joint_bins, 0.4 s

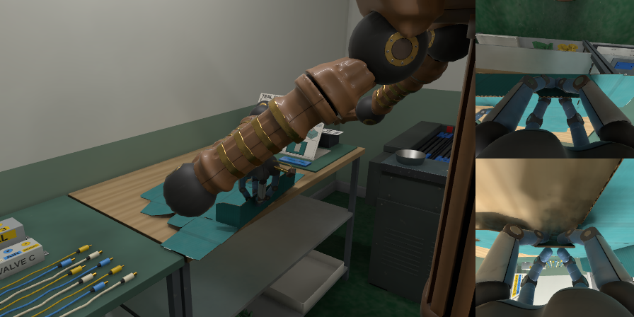R joints 47 52 -76 72 84 -79 -117, 752 -196 70, -2 58 -81, -69 58 43, 29, tips 0 -29 174, 21 -1 173, 0 20 172, -20 0 172. L joints 40 53 -100 121 46 -94 36, 524 12 101, 14 -10 -99, -72 67 -17, 2, tips 0 11 177, 11 1 177, -1 -10 178, -11 0 178. Torso joints 463. Base. Camera -146 939 642, 59 -73 -33, -78 -62 -1

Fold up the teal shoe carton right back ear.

127 128 121 137 111 135 145 0 128 131 129 124 128 127 128 124 127 133 128 127 133 124 107 128 100 140 136 0 127 128 128 128 128 128 128 128 128 128 128 128 128 128 128 128
